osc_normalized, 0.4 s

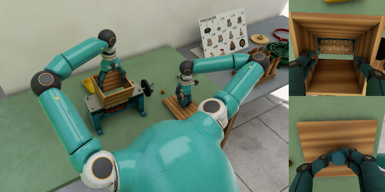R 368 -315 32, -1 -1 -100, -100 0 1, 12, tips 0 -15 144, 12 15 146, -12 13 146. L 494 13 218, 0 0 -100, -3 -100 0, 92, tips 0 51 150, 12 -59 150, -12 -58 150. Base. Camera -280 277 921, 62 -35 -70, -49 -87 -1

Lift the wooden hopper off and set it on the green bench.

[0.001, 0.000, 0.013, 0.000, 0.000, 0.000, 0.68, 0.000, -0.090, 0.027, 0.000, 0.090, 0.026, 0.000, 0.086, 0.026, 0.000, 0.001, 0.102, 0.000, 0.000, 0.000, -1.00, 0.000, 0.066, -0.021, 0.000, -0.043, -0.018, 0.000, -0.037, -0.014, 0.000, 0.000, 0.000]
